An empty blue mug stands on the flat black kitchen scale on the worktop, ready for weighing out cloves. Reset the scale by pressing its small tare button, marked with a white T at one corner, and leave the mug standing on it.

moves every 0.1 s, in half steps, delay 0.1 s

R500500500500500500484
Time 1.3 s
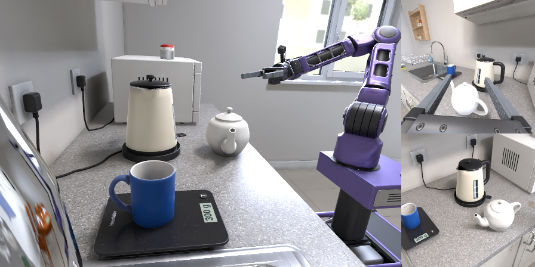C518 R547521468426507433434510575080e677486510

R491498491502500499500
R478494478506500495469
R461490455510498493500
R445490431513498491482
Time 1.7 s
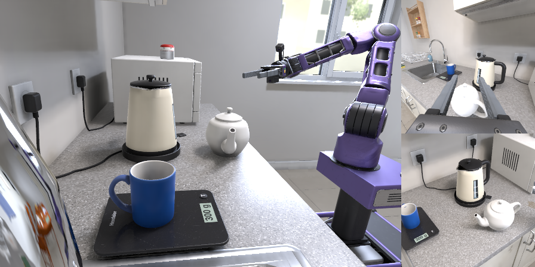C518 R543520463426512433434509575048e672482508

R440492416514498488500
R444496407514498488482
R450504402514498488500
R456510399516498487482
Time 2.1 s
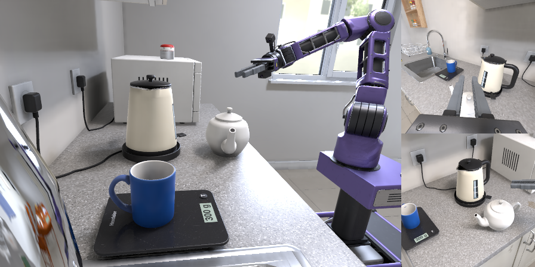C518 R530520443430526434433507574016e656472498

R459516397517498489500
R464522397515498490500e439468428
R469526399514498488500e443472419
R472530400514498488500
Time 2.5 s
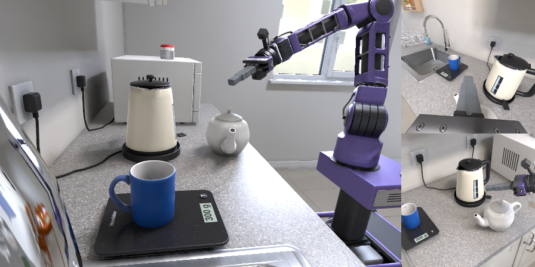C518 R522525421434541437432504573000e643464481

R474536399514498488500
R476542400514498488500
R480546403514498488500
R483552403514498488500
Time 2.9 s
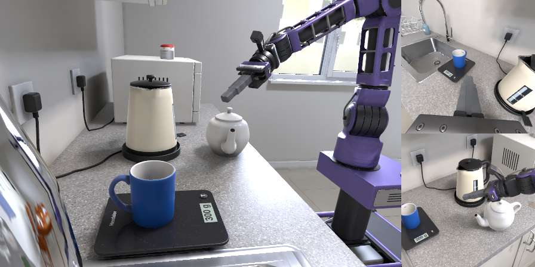C518 R517534400439553441431502573000e633461452

R484558410513498491500
R484564414510498493500
R484570419506498495500
R485574425e468540406
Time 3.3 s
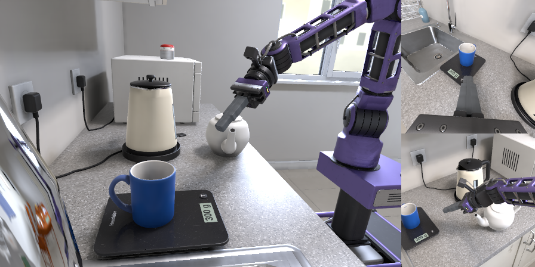C518 R513548380444562445430501572000e626467427

R485576436e471542416
R488578445
R487564462
R491544478
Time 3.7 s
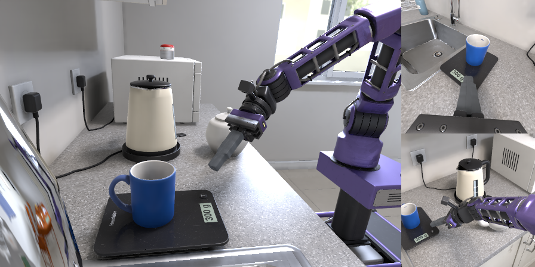C518 R510563369444562445430500572000e620476411

R495524491
R498510496
hold
hold
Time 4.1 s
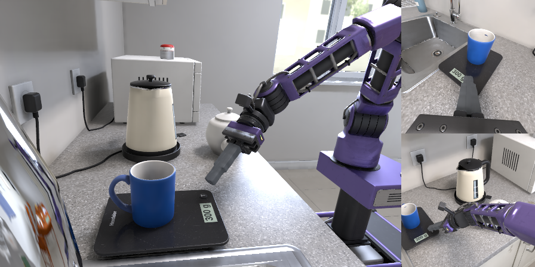C518 R509567367444562445430500572000e618478409

hold
R498502501
R496504502
R493508504
R493508504
R492508502
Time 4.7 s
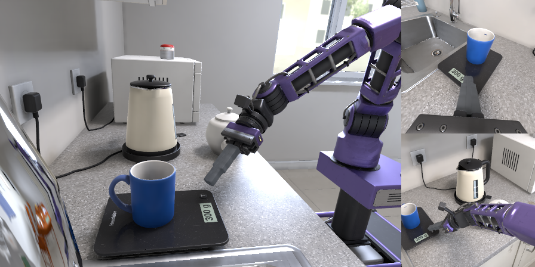C518 R508568368444562445430500572000e617479408

R494508501
R495510503
R495510503
R495510503
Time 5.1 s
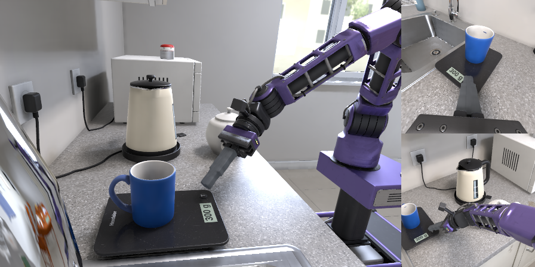C518 R507570368444562445430500572000e615481407

R495510503
R496508502
R496510502
R498512501
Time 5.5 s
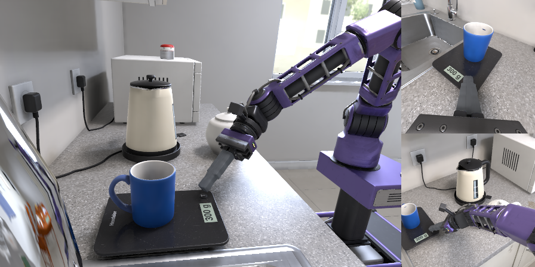C518 R506572369444562445430500572000e614482406

R498512501
R498510501
R498510501
R500510500
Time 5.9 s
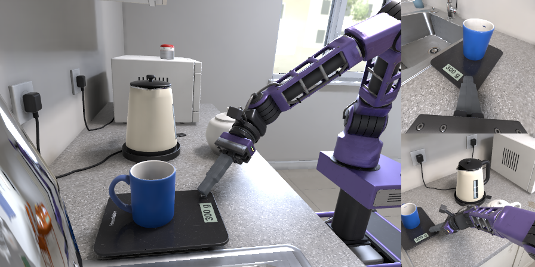C518 R506574369443562445430500572000e613484404

R500510500
R500510500
hold
hold
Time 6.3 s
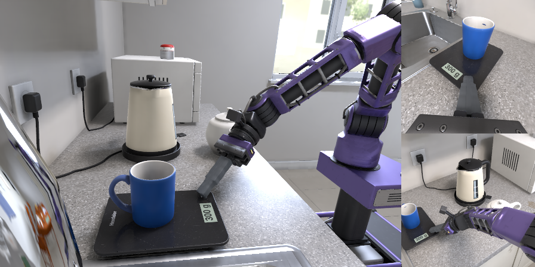C518 R505575369443561445430500572000e613484404

R503488501
R507466505502500499532
R516438514e531462536
R527424527500500500540
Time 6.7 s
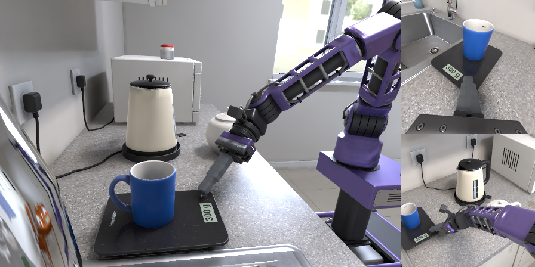C518 R507570370443561445430500572000e616479408

R539424538500500500540
R543432545500500500540
R540446540500500500540
R531464529502500499540
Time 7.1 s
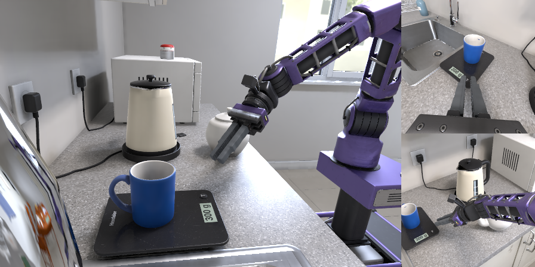C518 R515555378443561445430500572025e626468425

R517482516502500499540
R504494504500500500533
hold
hold
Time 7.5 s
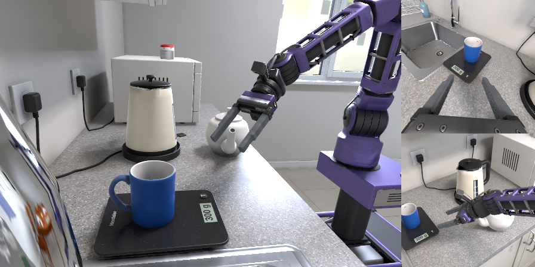C518 R518551381443561445430500572080e628466430

hold
hold
hold
hold
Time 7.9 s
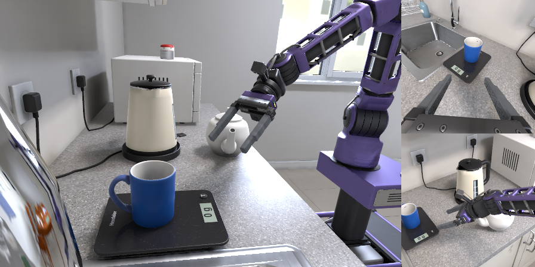C518 R518551381443561445430500572080e628466430

hold
hold
hold
hold
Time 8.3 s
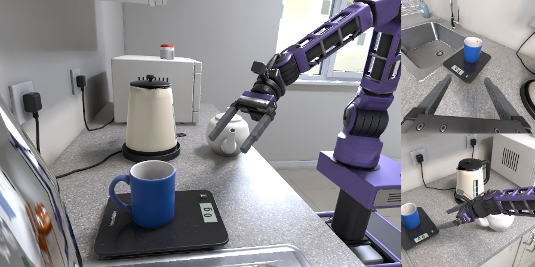C518 R518551381443561445430500572080e628466430

done
